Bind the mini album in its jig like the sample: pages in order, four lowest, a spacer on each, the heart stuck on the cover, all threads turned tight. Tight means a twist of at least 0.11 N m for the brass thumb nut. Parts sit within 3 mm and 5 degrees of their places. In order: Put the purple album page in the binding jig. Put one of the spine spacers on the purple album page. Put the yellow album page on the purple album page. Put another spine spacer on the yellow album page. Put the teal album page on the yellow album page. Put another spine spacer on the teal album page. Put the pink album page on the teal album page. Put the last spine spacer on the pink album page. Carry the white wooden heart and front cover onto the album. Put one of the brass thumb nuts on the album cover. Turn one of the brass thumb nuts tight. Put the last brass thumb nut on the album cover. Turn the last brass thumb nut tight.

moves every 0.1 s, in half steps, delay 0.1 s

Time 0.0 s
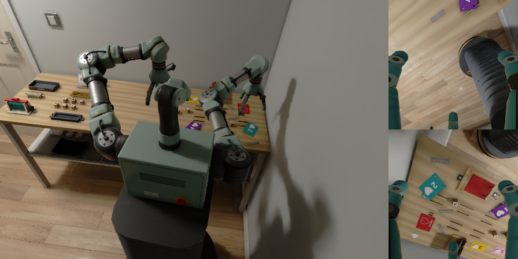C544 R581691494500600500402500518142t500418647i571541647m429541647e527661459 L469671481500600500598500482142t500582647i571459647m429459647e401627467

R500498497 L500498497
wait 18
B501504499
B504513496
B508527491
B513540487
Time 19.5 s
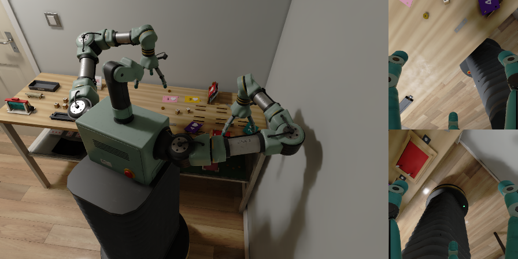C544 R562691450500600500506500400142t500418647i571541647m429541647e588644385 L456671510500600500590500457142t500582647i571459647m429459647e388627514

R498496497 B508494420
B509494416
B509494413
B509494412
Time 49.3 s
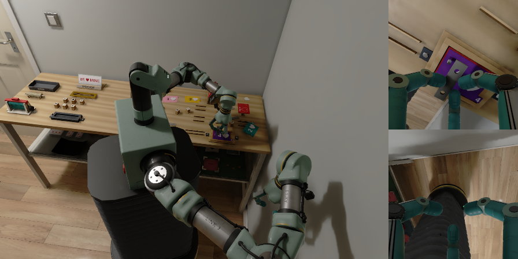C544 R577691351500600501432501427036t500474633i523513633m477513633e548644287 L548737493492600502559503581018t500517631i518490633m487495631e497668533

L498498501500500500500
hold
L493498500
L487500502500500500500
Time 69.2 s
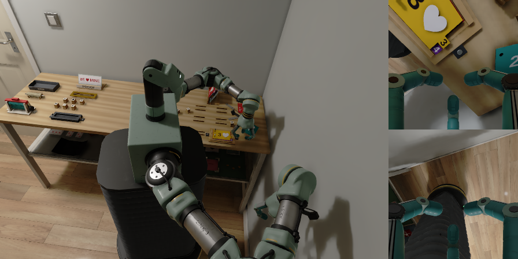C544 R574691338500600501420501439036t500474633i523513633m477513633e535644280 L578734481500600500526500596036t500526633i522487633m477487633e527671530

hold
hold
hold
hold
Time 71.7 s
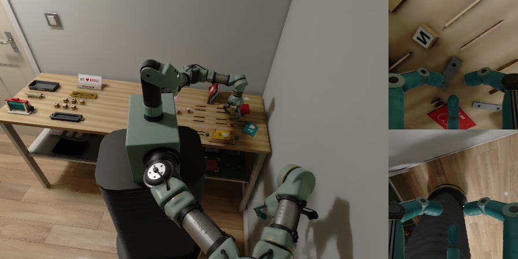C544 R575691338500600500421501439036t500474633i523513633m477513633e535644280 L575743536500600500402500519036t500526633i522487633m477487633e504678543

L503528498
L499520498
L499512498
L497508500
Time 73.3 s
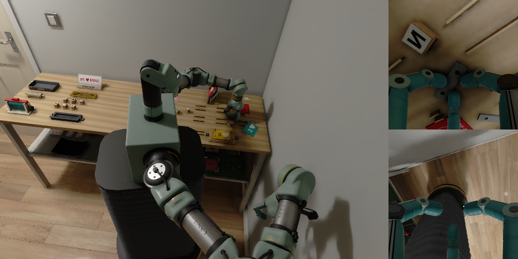C544 R575691338500600501420501439036t500474633i523513633m477513633e535644280 L575748536500600500402500519022t500521633i517490634m485493633e505681542

Lt500496498i495503497m504501497
Li494503497m504501497
hold
hold
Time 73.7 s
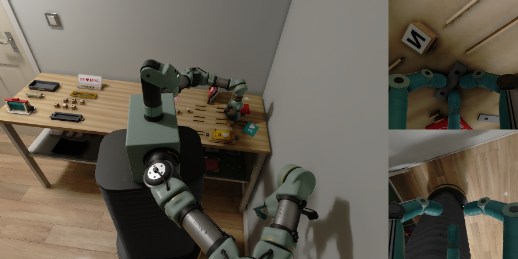C544 R575691338500600500420500439036t500474633i523513633m477513633e535644280 L575749536500600500402500520020t500519632i517490633m486494632e505681542

L499492498
L499482498
L497468500
L497456500
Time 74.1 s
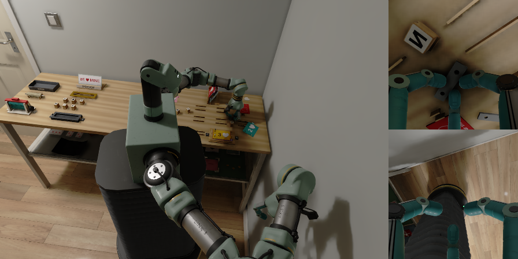C544 R575691338500600500421500439036t500474633i523513633m477513633e535644280 L575747536500600500402500520019t500518632i517490634m486495632e505681542

L497446500
L499442498
L499454498
hold
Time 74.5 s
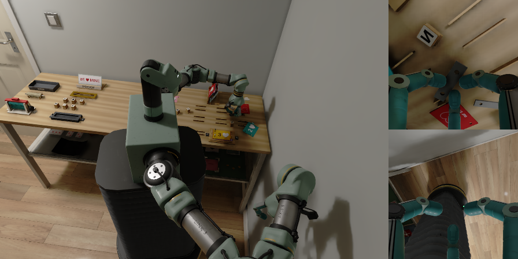C544 R575691338500600500421500439036t500474633i523513633m477513633e535644280 L575739536500600500402500519019t500518632i517490634m486495632e505677543

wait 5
L496498498
hold
hold
hold
L488490484501522502500
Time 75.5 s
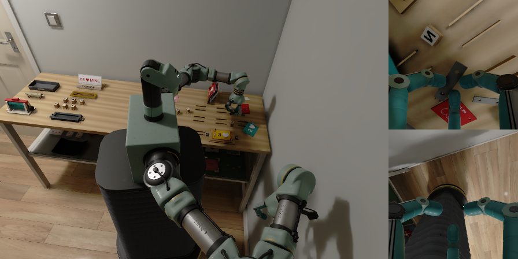C544 R575691338500600500421500439036t500474633i523513633m477513633e535644280 L575737536500600500402500519019t500518632i517490634m486495632e505676543

L478484467501546502500
L465480442501578504500
L456480426499598506500
L449484416498612507500
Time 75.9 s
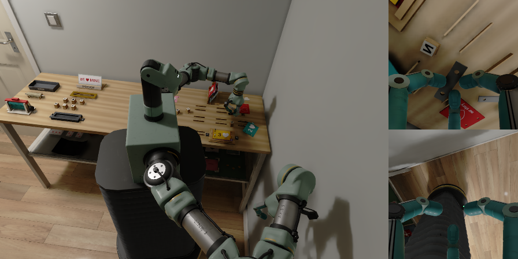C544 R575691338500600500420500439036t500474633i523513633m477513633e535644280 L573736532499600500408499539019t500518632i517490634m486495632e503674544

L446486413496616508500
L443492413496616508500
L445496411493616508500
L445502411493616508500
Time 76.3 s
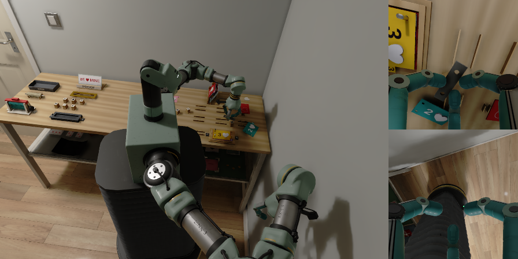C544 R575691338500600500420500439036t500474633i523513633m477513633e535644280 L564734518496600501450497587019t500518632i517490634m486495632e502671545

L446504413490616507500e516486495
L446510413490616507500e523494491
L448512419490614507500e528496487
L456516430490596507500e525502489
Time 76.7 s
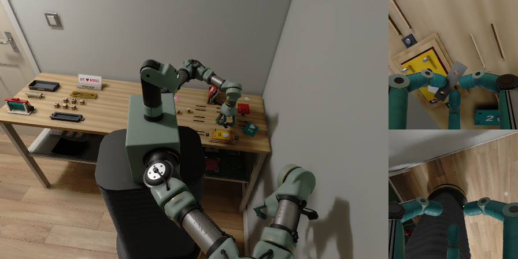C544 R575691338500600500421500439036t500474633i523513633m477513633e535644280 L555735503492600501514500599019t500518632i517490634m486495632e503670545

L468516449494572505500e523506488
L482510471495542504500e517506490
Le509502496
hold
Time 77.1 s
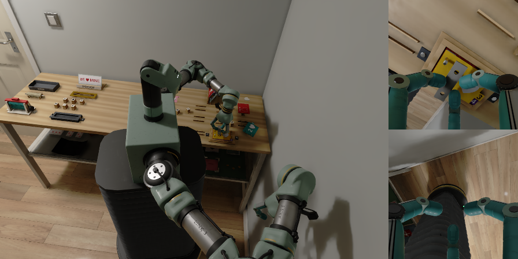C544 R575691338500600501421500439036t500474633i523513633m477513633e535644280 L549738493489599501558505581019t500518632i517490634m486495632e507670543

L497498500
hold
hold
L488500501
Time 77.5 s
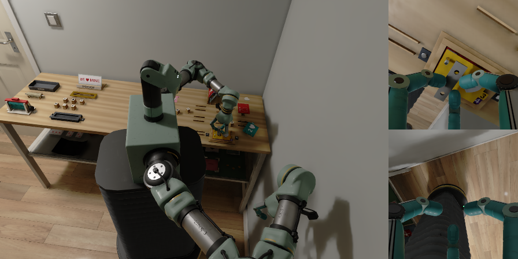C544 R575691338500600501421501439036t500474633i523513633m477513633e535644280 L549738493489599501560506580019t500518632i517490634m486495632e507670543

L477502502
L472502503
L474502502
L481500501
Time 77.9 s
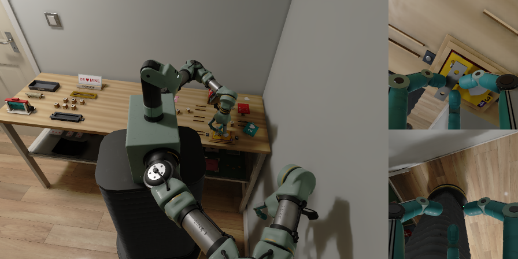C544 R575691338500600501421501439036t500474633i523513633m477513633e535644280 L546738493489599501560506580019t500518632i517490634m486495632e505670544

L488500501
L494502502
L497504500
L497506500
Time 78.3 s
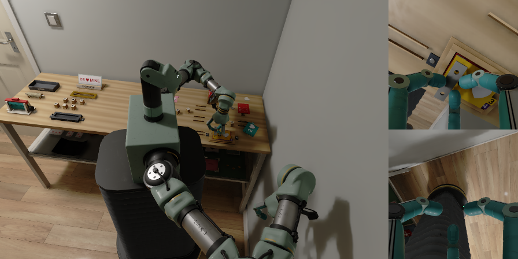C544 R575691338500600501420501439036t500474633i523513633m477513633e535644280 L544739494489599501560506580019t500518632i517490634m486495632e504670544

L497506500
hold
hold
hold
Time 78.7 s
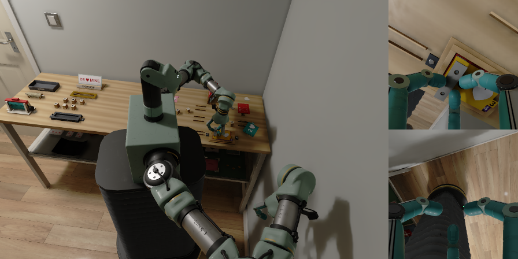C544 R575691338500600501421501439036t500474633i523513633m477513633e535644280 L544740494489599501560506580019t500518632i517490634m486495632e504671544

hold
L498508501
L498516501
L498522501
L500522500
L500518500
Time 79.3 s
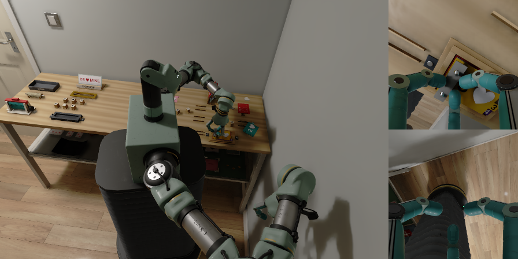C544 R575691338500600501421501439036t500474633i523513633m477513633e535644280 L544743494489599501560506580018t500518631i517490634m487495632e504673544

L500512500498500501500
hold
hold
hold
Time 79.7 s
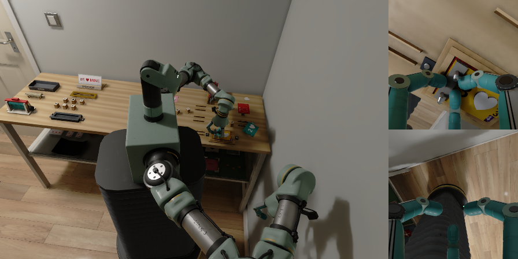C544 R575691338500600501420501439036t500474633i523513633m477513633e535644280 L544745494488599501559507580018t500517631i517490634m486495632e504674544

L497498500
Li495503497
Li496503497m502498499
Lt500502501i498501498m499496500
Lt500504502i501500499m496495501
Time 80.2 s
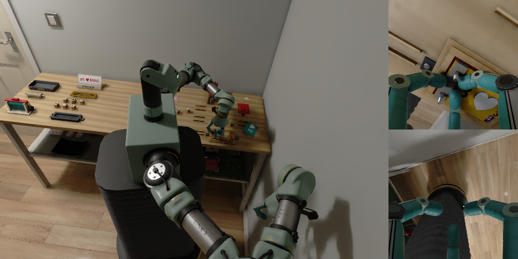C544 R575691338500600501420501439036t500474633i523513633m477513633e535644280 L544745494488599500559507580018t500517631i517490634m486495631e504674544

Lt500504502i502499499m496495501
Lt500505502m496495501
Lt500504502m498498500
L500494500t500509502i504497500m495497500
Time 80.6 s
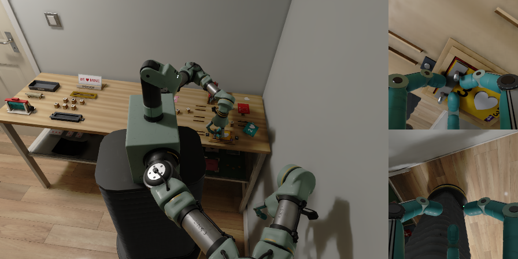C544 R575691338500600501421501439036t500474633i523513633m477513633e535644280 L544745494488599500559507580025t500520631i518490632m482490632e504674544

L498482501t500509502
L497466500499500496500t500505500i503498500
L497452500500500490500t500500499
L492450503500500483500
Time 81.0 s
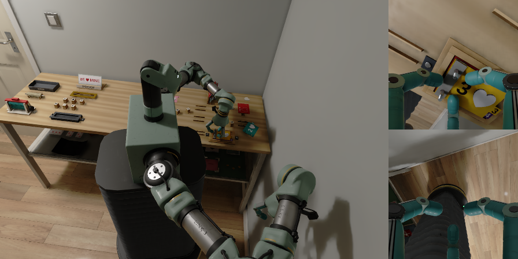C544 R575691338500600500420500439036t500474633i523513633m477513633e535644280 L545743494488599500560507580037t500528633i522487632m478487632e503673544

L491454511500500480500t500498500
L489466513500500483500
L493480510
L496490505499500496500
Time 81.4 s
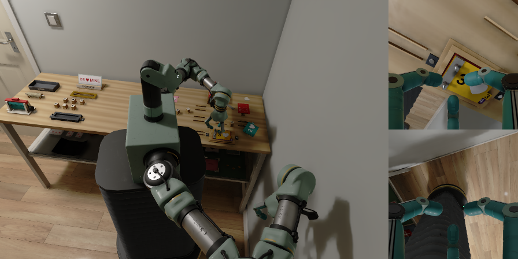C544 R575691338500600501421501439036t500474633i523513633m477513633e535644280 L543735495499600500560500580036t500526633i522487632m478487633e497669547

hold
hold
hold
L524494509500478500500
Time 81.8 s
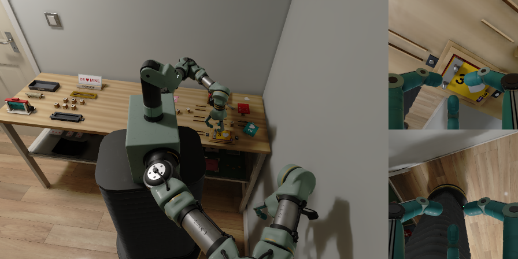C544 R575691338500600501420500439036t500474633i523513633m477513633e535644280 L544735496500600500560500580036t500526633i522487632m478487633e496669547

L554490520500454500500
L595486532500424500500
L620484541500406500500
L636486547500394500500
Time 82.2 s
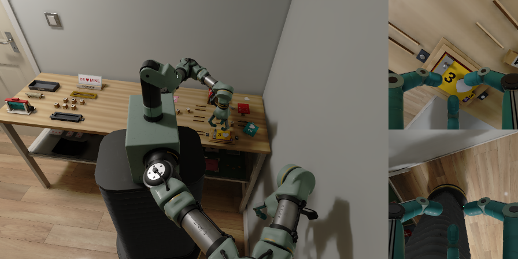C544 R575691338500600500421501439036t500474633i523513633m477513633e535644280 L551734498500600500543500590036t500526633i522487632m478487633e499669546

L640492549500388500500
L640500549502386499500
L640508549502384499500
L640516549502380499500
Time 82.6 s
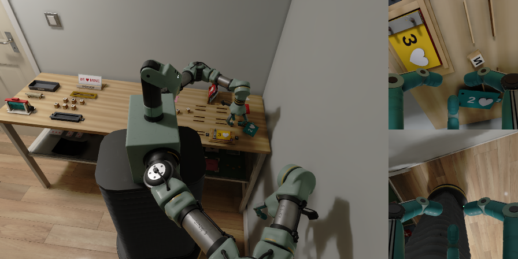C544 R575691338500600500421500439036t500474633i523513633m477513633e535644280 L574732506499600500482500598036t500526633i522487632m478487633e512671540

L631526548502382499500
L604536538502402499500
L569540526503430498500
L532530514502462496500
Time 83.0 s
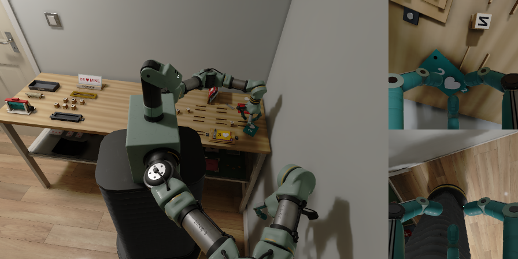C544 R575691338500600500421501439036t500474633i523513633m477513633e535644280 L596736514499600499425500566036t500526633i522487632m478487633e527675529

L510516507502482496500
hold
hold
hold
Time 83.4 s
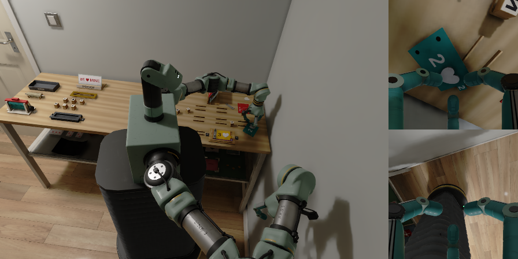C544 R575691338500600501421501439036t500474633i523513633m477513633e535644280 L600741515500600500415500552036t500526633i522487632m478487633e530678525

hold
L502504496505500511500
L505510494510500520500
L509512491513500525500
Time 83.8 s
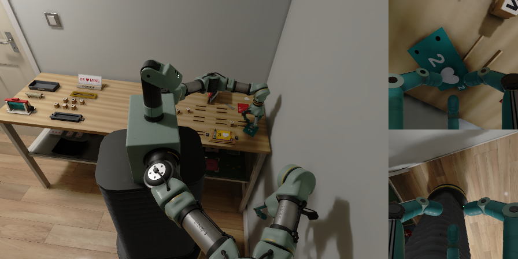C544 R575691338500600500420501439036t500474633i523513633m477513633e535644280 L601741515498600501415497552036t500526633i522487632m478487633e533677522

L507510492514500522500
L504512495
L499518498505498506500
L497518502
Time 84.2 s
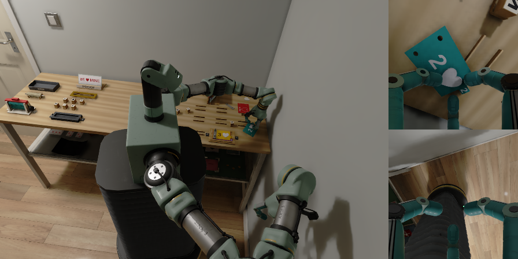C544 R575691338500600501421500439036t500474633i523513633m477513633e535644280 L602744514486599508416484552036t500526633i522487632m478487633e540677515

L496516501
L497510500500500500500
L497506500
hold
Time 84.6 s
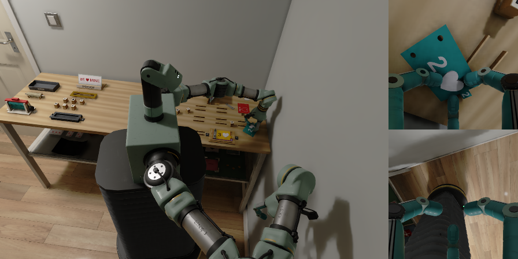C544 R575691338500600501421501439036t500474633i523513633m477513633e535644280 L602746515486599508416484551036t500526633i522487632m478487633e540678514

hold
hold
Lt500495500i496503500m504502500
hold
L497498500i496503500m504502500
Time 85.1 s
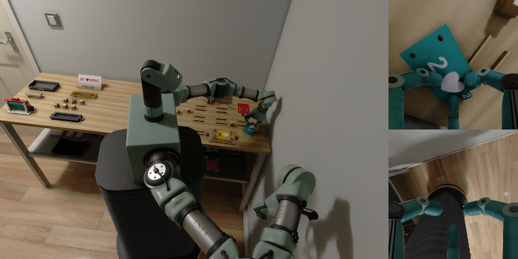C544 R575691338500600501420501439036t500474633i523513633m477513633e535644280 L602747515486599508416483551034t500525633i522487632m478487633e540678514

Lt500497500i496502500m504503500
Lt500497500i496502500m504503500
Lt500497500i496502500m504503500
Lt500499498i497502498m503502498
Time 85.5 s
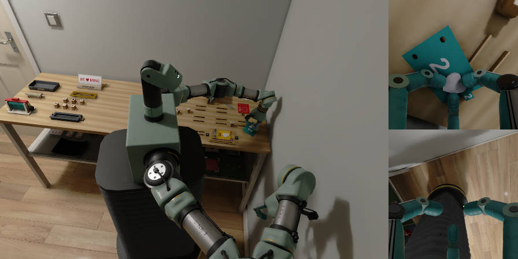C544 R575691338500600501420501439036t500474633i523513633m477513633e535644280 L602747514486599508416483551025t500521633i517490633m482490633e540678513

Lt500494495i491505493m509505493
Lt500490492i486508489m514508489
Lt500489493i485508489m515508489
L496494501
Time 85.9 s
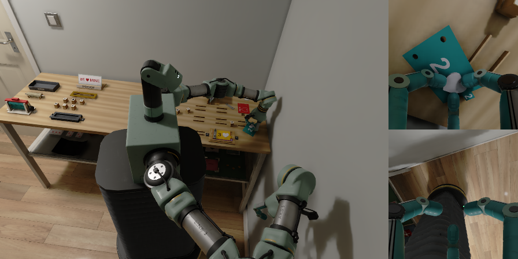C544 R575691338500600501420501439036t500474633i523513633m477513633e535644280 L602747514486599508416483551024t500521633i517490633m483490633e540678513

L496488501
L496476501
L497462500
L497450500
L497440500
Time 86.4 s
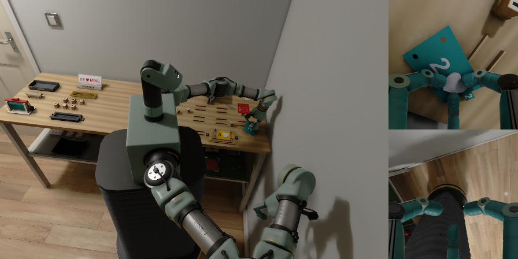C544 R575691338500600501421500439036t500474633i523513633m477513633e535644280 L602743515486599508416483551024t500521633i517490633m483490633e540675515

L497444500
L497454500
L497472500
hold
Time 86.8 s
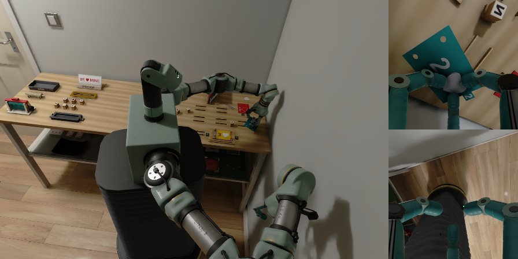C544 R575691338500600501421501439036t500474633i523513633m477513633e535644280 L602735514486599508416484551024t500521633i517490633m483490633e540671516

hold
hold
L477494489497520500500
L452490475492540499500
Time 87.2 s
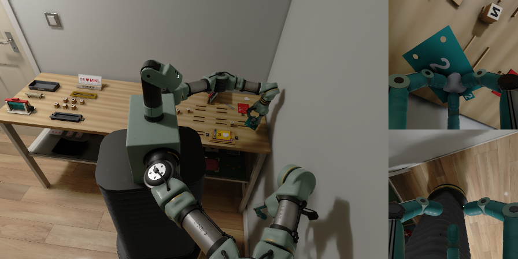C544 R575691338500600501420501439036t500474633i523513633m477513633e535644280 L602734514486599508416483551024t500521633i517490633m483490633e540671516

L422488458488566497500
L402490448485580496500
L388494438484592495500
L382500433485596493500
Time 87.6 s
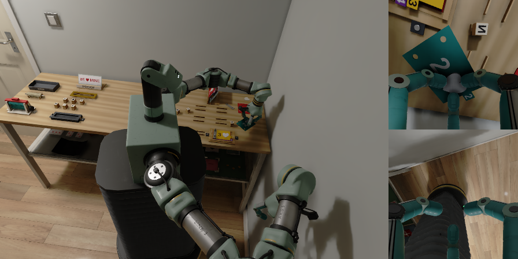C544 R575691338500600501421501439036t500474633i523513633m477513633e535644280 L590733508490599507439489578024t500521633i517490633m483490633e531671526

L376510429485600493500
L379518430487598492500
L395520441490582493500
L419520453491564494500
